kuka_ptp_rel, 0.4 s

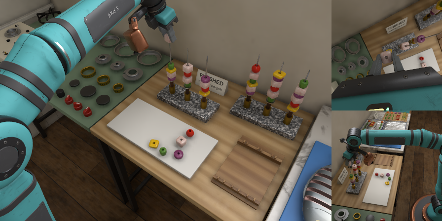R joints -8 4 85 -9 73 -154, 764 61 281, 34 -10 -93, -29 -96 0, 28. Camera 120 -371 737, 55 41 -73, 54 -84 -6

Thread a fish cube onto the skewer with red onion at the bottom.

PTP_REL {A1 -0.01, A2 -0.27, A3 6.01, A4 -0.34, A5 -5.67, A6 0.96}
GRIP(26.3)
